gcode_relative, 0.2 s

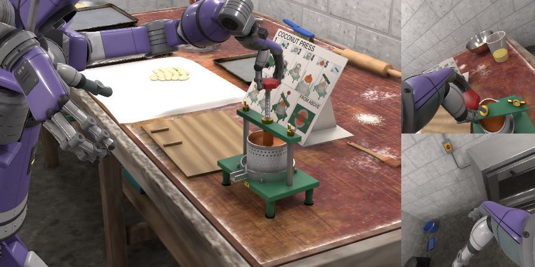R 302 -458 1324, 72 32 -61, 12 -93 -34, 96, tips 15 -12 123, 21 106 124, 4 106 125, -13 107 122. L 585 269 1120, 1 0 -100, -68 -73 0, 46, tips 15 -15 124, 24 -76 125, 7 -77 125, -10 -40 65. Base. Camera 470 -1335 1678, -3 92 -40, 100 3 -3

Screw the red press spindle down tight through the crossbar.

T2 G91 G1 X0.8 Y0.6 Z-0.3 A-0.1 B-0.2 C-8.7 S29.4
T2 M100 (thumb) 0.6 -8.7 -2.6
T2 M100 (index) -0.5 4.5 -1.0
T2 M100 (middle) -1.0 4.3 -1.7
T2 M100 (ring) 0.0 0.0 -1.0
